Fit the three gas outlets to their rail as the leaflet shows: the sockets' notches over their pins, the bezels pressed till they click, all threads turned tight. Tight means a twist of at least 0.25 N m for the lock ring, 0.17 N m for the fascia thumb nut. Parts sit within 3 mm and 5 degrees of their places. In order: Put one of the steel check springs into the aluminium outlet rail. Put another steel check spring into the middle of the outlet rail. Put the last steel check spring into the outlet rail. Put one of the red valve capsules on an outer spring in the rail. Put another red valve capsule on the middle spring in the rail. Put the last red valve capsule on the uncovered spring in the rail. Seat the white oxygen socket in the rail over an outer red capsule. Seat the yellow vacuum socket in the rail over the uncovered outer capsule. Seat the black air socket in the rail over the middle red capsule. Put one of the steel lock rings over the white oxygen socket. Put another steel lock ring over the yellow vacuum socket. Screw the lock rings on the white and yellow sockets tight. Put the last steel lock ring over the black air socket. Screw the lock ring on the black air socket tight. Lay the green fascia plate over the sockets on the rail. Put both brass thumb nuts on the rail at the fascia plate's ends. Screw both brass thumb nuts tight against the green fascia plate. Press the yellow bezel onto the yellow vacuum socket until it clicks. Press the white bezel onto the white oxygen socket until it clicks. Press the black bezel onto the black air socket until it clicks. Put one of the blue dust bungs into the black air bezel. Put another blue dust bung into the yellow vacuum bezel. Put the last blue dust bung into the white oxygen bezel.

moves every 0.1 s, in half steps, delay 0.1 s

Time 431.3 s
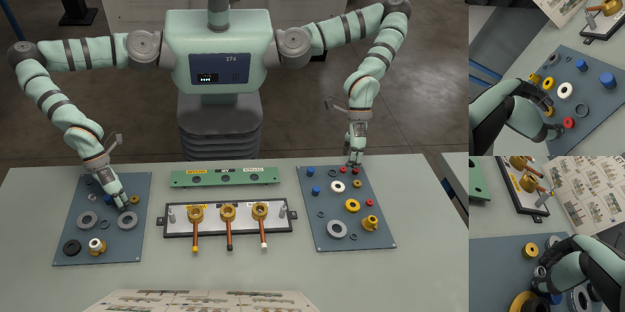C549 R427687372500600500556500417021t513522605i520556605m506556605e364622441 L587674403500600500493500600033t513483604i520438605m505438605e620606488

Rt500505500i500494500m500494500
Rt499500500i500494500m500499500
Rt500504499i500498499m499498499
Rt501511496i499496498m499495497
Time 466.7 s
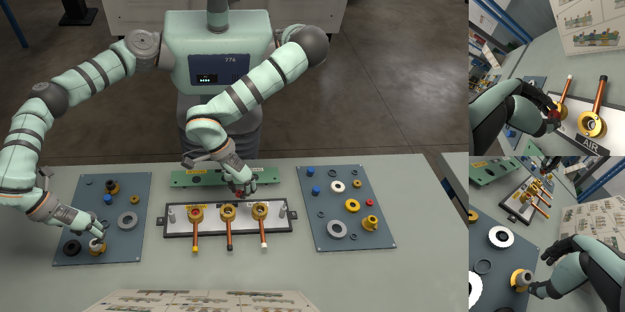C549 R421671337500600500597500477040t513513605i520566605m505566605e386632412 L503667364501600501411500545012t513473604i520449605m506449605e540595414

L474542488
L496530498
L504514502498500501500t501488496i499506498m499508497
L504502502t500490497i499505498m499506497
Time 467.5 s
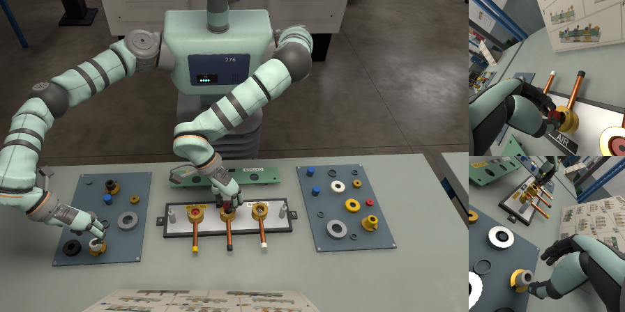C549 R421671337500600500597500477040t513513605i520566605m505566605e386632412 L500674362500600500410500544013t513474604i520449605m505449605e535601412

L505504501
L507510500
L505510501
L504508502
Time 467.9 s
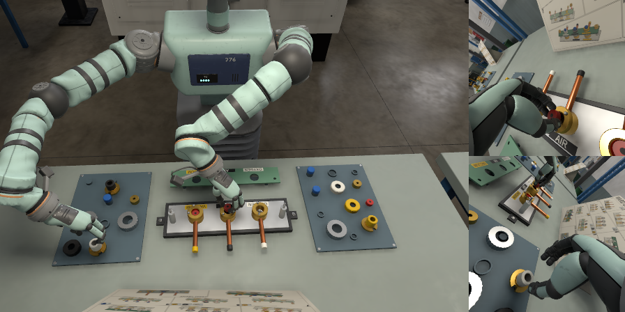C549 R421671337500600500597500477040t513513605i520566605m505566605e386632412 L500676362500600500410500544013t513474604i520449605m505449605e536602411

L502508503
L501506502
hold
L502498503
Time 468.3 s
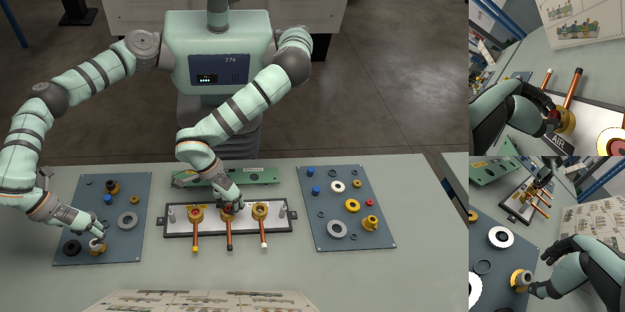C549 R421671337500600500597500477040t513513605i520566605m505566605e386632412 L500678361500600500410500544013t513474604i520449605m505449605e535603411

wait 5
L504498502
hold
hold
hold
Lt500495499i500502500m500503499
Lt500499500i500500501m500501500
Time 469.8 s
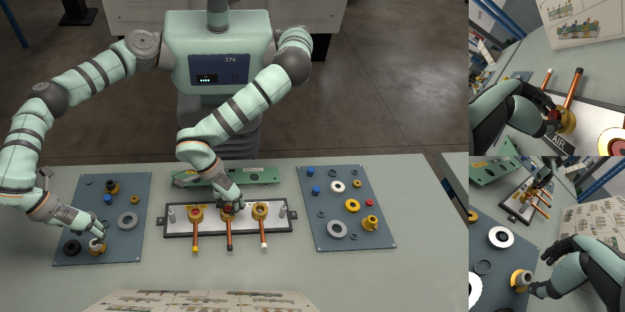C549 R421671337500600500597500477040t513513605i520566605m505566605e386632412 L500678362500600500410500544016t512476604i520447605m505447605e536603411

Lt500505500i500495500m500493500
Lt500506500i500494500m500493500
Lm501493500
Lt500502500i500496500
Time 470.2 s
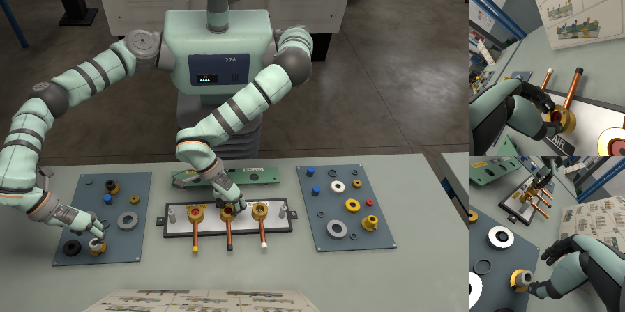C549 R421671337500600500597500477040t513513605i520566605m505566605e386632412 L500678362500600500410500544026t512480604i520442605m505441605e536603411

L502496503t500499500i500499500
Li500501500
Lm500502500
Lm500503500
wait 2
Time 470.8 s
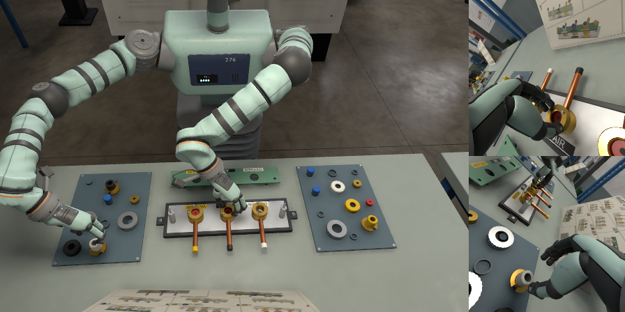C549 R421671337500600500597500477040t513513605i520566605m505566605e386632412 L500678362500600500410500544027t512480604i520441605m506440605e536603411

hold
L502480503
L507462503t500503500i500497500m500497500
L524446504
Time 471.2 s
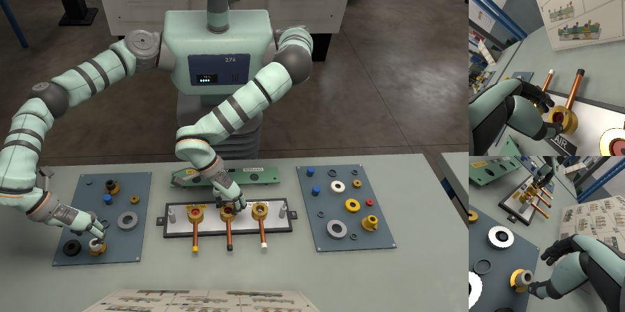C549 R421671337500600500597500477040t513513605i520566605m505566605e386632412 L501674362500600500410500544027t512480604i520441605m506441605e536600412

L545438508500502500500
L574454511500504500500
L602480513500504500500e593480507
L612494514502504499500e601492509
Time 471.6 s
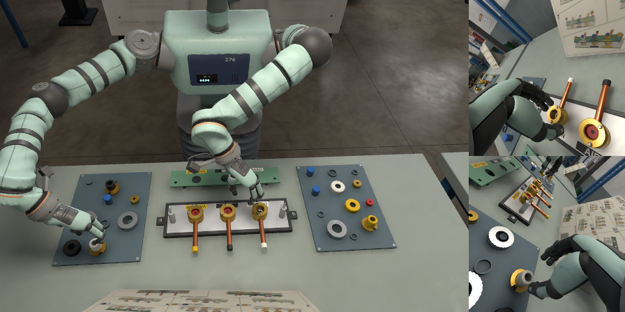C549 R421671337500600500597500477040t513513605i520566605m505566605e386632412 L513665363500600500411500546032t512483604i520438605m506438605e546593414

L614498515502504499500
L613500516502504499500
L610498515
L610496515499502498500
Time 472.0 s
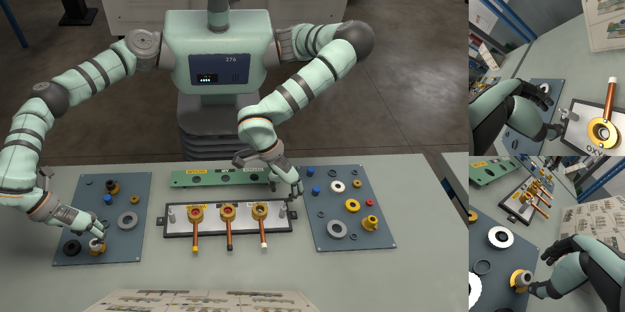C549 R421671337500600500597500477040t513513605i520566605m505566605e386632412 L540666366499600500413499549032t512483604i520438605m506438605e574591420

L613498516499504498500
L613498516502504499500
L612498514502504499500
L612498514500504500500
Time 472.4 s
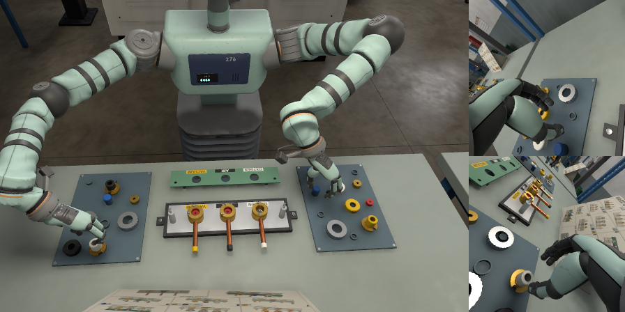C549 R421671337500600500597500477040t513513605i520566605m505566605e386632412 L561665369500600500414500551032t512483604i520438605m506438605e589592428

L610498515
L610496515499502498500
L608500516499504498500
L595516515500504500500
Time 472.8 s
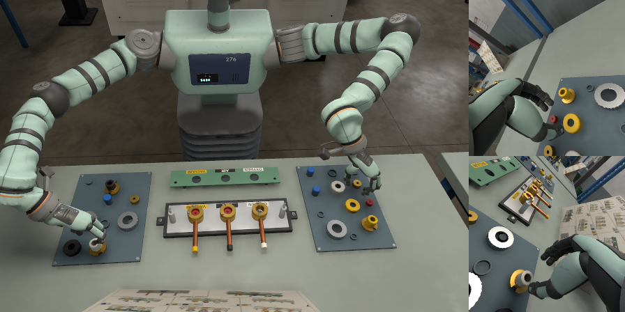C549 R421671337500600500597500477040t513513605i520566605m505566605e386632412 L589666373500600500416500554032t512483604i520438605m506438605e609599446

L579534511502504499500
L546538507
L515532502499502498500
L501516502
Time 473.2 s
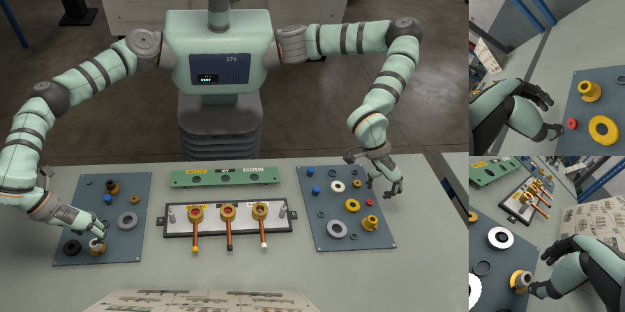C549 R421670337500600500597500477040t513513605i520566605m505566605e386632412 L600673374500600501417499555032t512483604i520438605m506438605e613603450

hold
L498498504
hold
hold
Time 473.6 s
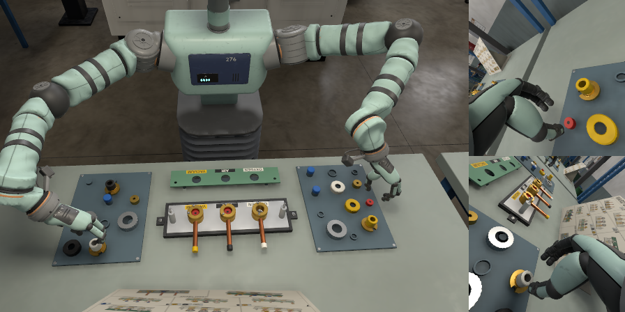C549 R421670337500600500597500477040t513513605i520566605m505566605e386632412 L600674374500600500417500556032t512483604i520438605m506438605e613604450

L498508501
L497520502
L496534505
L498544504498500501500
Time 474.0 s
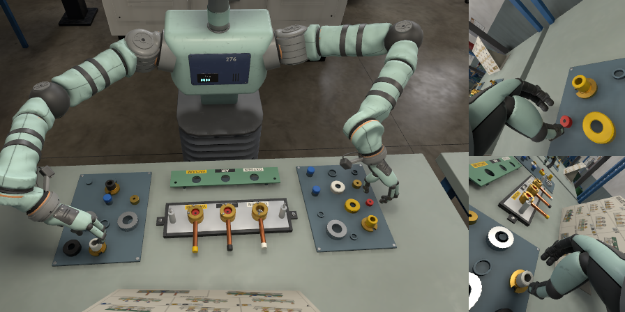C549 R421671337500600500597500477040t513513605i520566605m505566605e386632412 L599678374500600500417500556032t512483604i520438605m506438605e613605449

L499538503
L499524503
hold
L499500503
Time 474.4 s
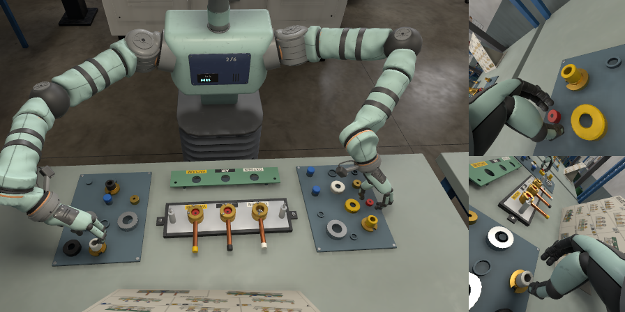C549 R421671337500600500597500477040t513513605i520566605m505566605e386632412 L599686374500600500417500556032t512483604i520438605m506438605e613608446

hold
Lt500494500i500505500m500505500
hold
Li500505500m500505500
Lt500495500i500505500m500505500
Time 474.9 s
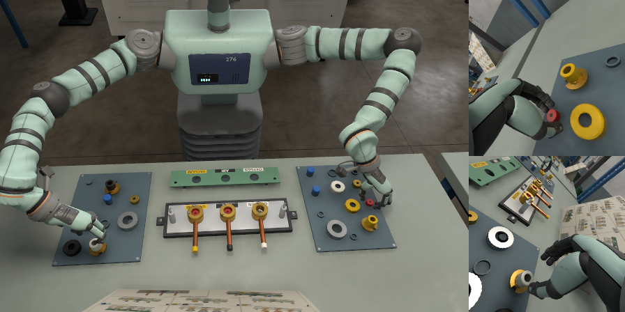C549 R421671337500600500597500477040t513513605i520566605m505566605e386632412 L599686374500600500417500556023t512478604i520443605m506443605e613608446

Lt500496500i500505500m500505500
Lt500496500i500505500m500505500
Lt500496500i500505500m500505500
Lt500501500i500505500m500501500
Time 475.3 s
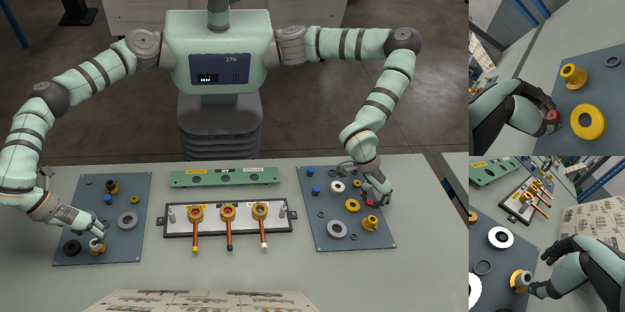C549 R421671337500600500597500477040t513513605i520566605m505566605e386632412 L599686374500600500417500556016t513475605i520447606m506447606e613608446

Lt500496499i500502499m500502499
Lt501489497i499503499m499504498
Lt502483495i499505498m499506497
Lt501487496i499504498m500505498
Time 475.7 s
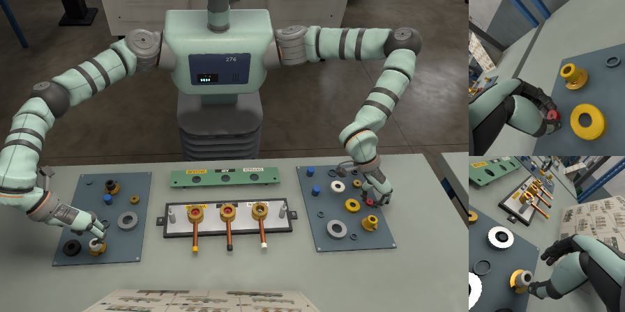C549 R421671337500600500597500477040t513513605i520566605m505566605e386632412 L599686374500600500417500556013t513473604i520449606m505448605e613608446

Li499506498m500506498
Lm500507498
Lm500507497
hold
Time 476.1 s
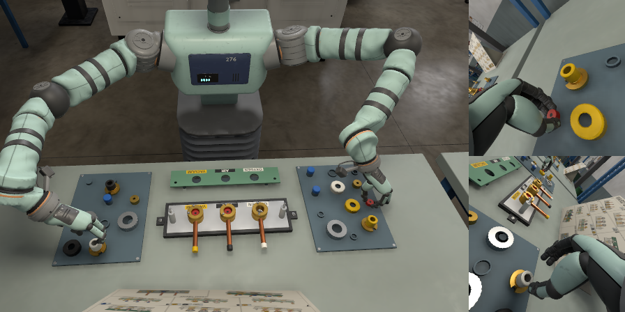C549 R421671337500600500597500477040t513513605i520566605m505566605e386632412 L599686374500600500417500556012t513473604i520449605m505448606e613608446

Lt501488496i499506498
Lm499507497
Lt501487496
L498496501
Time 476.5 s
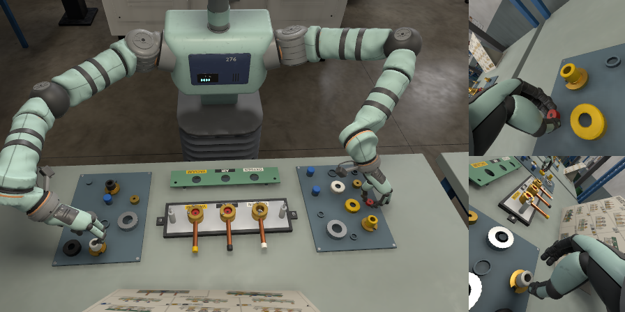C549 R421671337500600500597500477040t513513605i520566605m505566605e386632412 L599686374500600500417500556012t513473604i520449605m505448605e613608446

Lt501486496i498507498m500508497
hold
hold
L499482503500498500500
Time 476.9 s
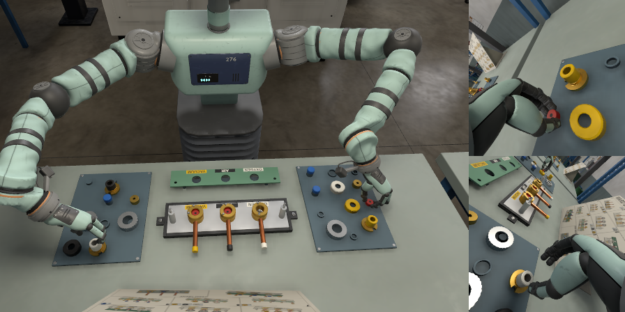C549 R421671337500600500597500477040t513513605i520566605m505566605e386632412 L599686374500600500417500556012t513473604i520449605m505448605e613608446

L499462503
L497434502500496500500
L489412502500492500500t501485495
L461416498500492500500t501484494i499508497
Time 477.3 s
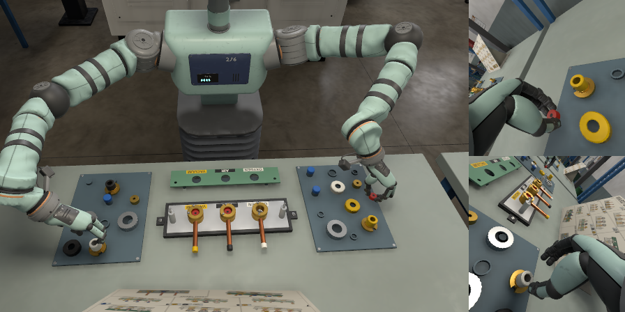C549 R421670337500600500597500477040t513513605i520566605m505566605e386632412 L598673374500600499415500553012t513473604i520449605m505448605e613604449

L428434492502492499500e461460463
L404464488502490499500
L393486485500490500500
L391496486500492500500
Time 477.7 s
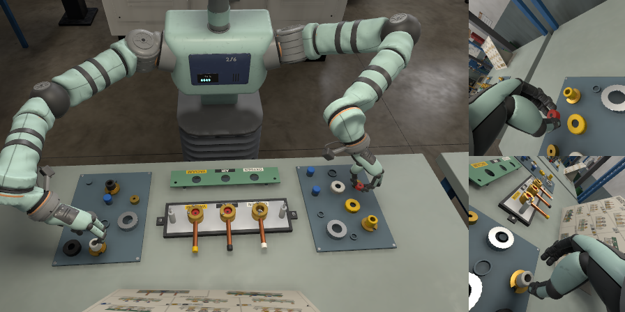C549 R421671337500600500597500477040t513513605i520566605m505566605e386632412 L579664371500600500412500547012t513473604i520449605m505448605e602596439

L391498489500492500500
L391496489500492500500
L392496488501492502500
L392496488501492502500
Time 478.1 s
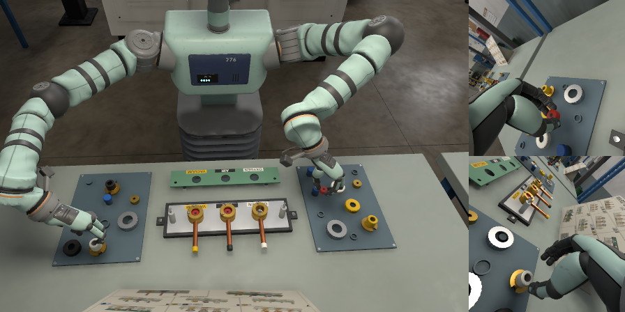C549 R421671337500600500597500477040t513513605i520566605m505566605e386632412 L555664368500600500409500541012t513473604i520449605m505448605e584591425

L392496488498492501500
L392498488498492501500
L395502489498492501500
L409520489498492501500
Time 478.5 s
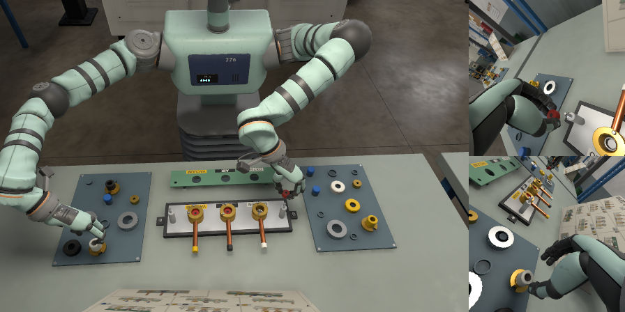C549 R421671337500600500597500477040t513513605i520566605m505566605e386632412 L531665364501600500406501535012t513473604i520449605m505448605e561590417

L430538493501492502500
L463542497501494502500
L490534499
L502518503t501485495m500509496
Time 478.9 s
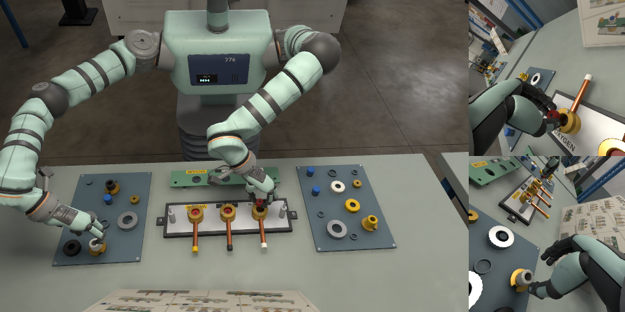C549 R421671337500600500597500477040t513513605i520566605m505566605e386632412 L520672363500600501405500531012t513473604i520449605m505448605e551595413

L503502505498500501500
hold
hold
R499508503 L505506501t501483494
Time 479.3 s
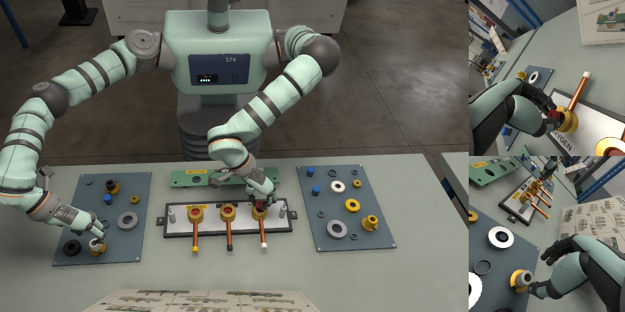C549 R421671337500600500597500477040t513513605i520566605m505566605e386632412 L520674363500600500405500531012t513473604i520450605m506448605e550597412

R500520504 L508514502t501482494i498508497m499510496
R502534503 L508512502m499510495
R501542502 L504508502i498509497
R500536504 L501508502
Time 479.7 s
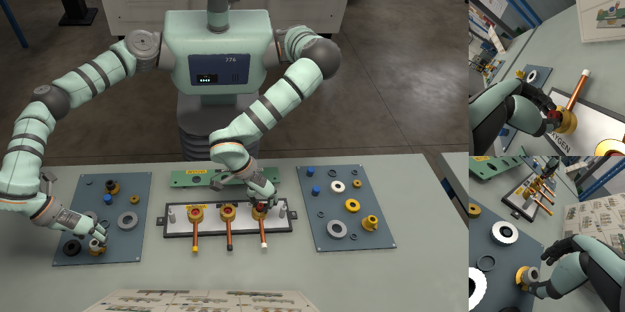C549 R421678337500600500597500477040t513513605i520566605m505566605e386636412 L521677363500600500405500531012t512473604i520450605m506448605e551598411

R502522503 L501506502
R502510503500500500500
hold
L502498503
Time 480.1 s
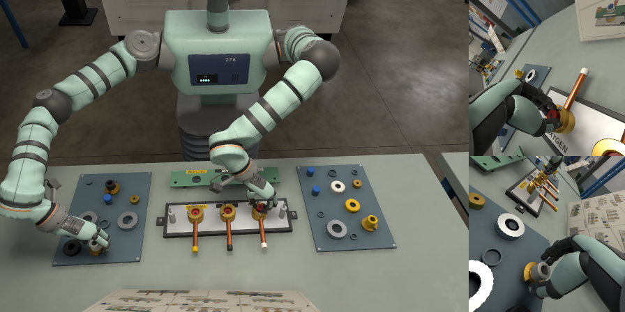C549 R421682337500600500597500477040t513513605i520566605m505566605e386638412 L521678363500600500405500531012t512473604i520450605m506448605e551599411

hold
Rt500504500i500497500m500498500 Lt501486496i499506498m499507497
Rt500506500i500495500m500495500 Lt500495499i500502499m500503499
Rt500506500i500495500 Lt500501500i500499500m500499500
Rt500505500i500495500m500496500 Lt500502500i500499500
Rt500505500i500495500m500496500 Lt500502500i499498500m500498500
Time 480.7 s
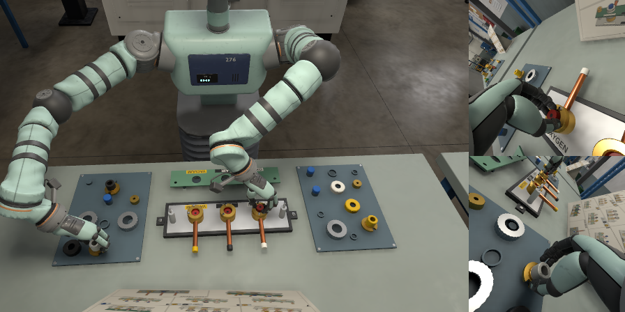C549 R421682337500600500597500477029t513519605i520560605m505561605e386638412 L521678363500600500405500531015t512475605i520448605m506447605e551599411

Rt500504500i500495500m500496500 Lt500502500i500498500m500498500
Rt500505500i500494500m500496500 Lt500506500i500494500m500494500
Rt500505500i500494500m500496500 Lt500507500i500494500m500494500
Rt500499500i500499500m500496501 Lt501506500
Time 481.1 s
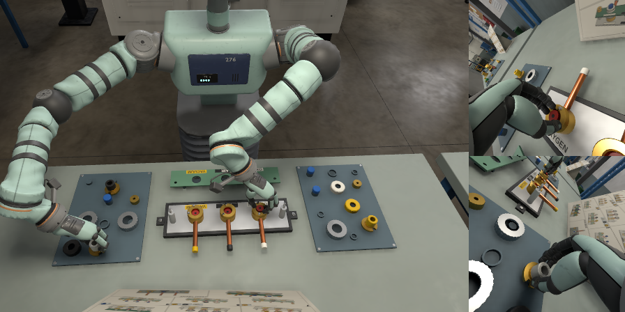C549 R421682337500600500597500477021t513523605i520555606m505557605e386638412 L521678363500600500405500531024t512479605i520444605m506443605e551599411

Rm500498500 Lt501502500i500497500m500496500
Rt500509498i499495499m500498499 Lt501499500i500498500
Rt501517495i499491497m500496497
Rt501514496i499493498m500497498 Lt500499500i500501500
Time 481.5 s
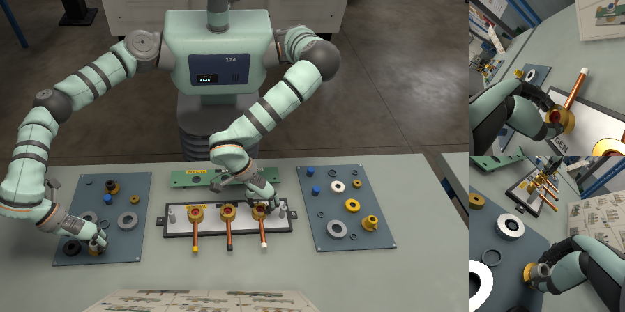C549 R421682337500600500597500477019t513523605i520554606m505556605e386638412 L521678363500600500405500531028t513481604i520441605m506440605e551599411

Rt501514496i499493498m500495498 Li500501500m499500500
Rt502514496i499492498
Lm500501500
hold
